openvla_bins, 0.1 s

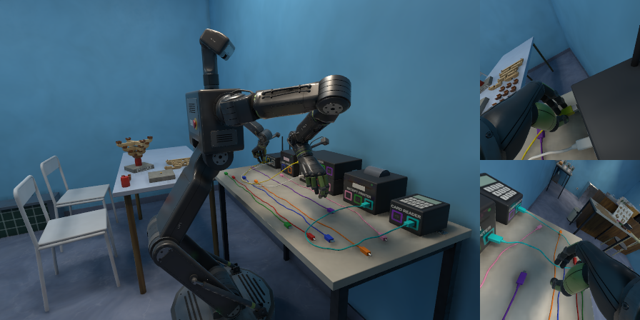R 290 119 925, 16 97 18, 17 15 -97, 28, tips 15 25 124, 24 68 125, 6 68 125, -10 40 66, -22 39 60. L 146 6 1651, 17 92 36, 47 25 -85, 8, tips 15 -32 125, 24 -57 126, 3 -52 126, -10 -43 56, -22 -42 51. Base. Camera 444, -5 -97 -24

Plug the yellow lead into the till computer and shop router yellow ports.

128 128 128 128 128 128 75 128 128 128 128 128 128 128 128 128 128 128 128 128 128 128 129 128 128 128 128 128 0 128 128 128 128 128 128 128 128 128 128 128 128 128 128 128 128 128 128
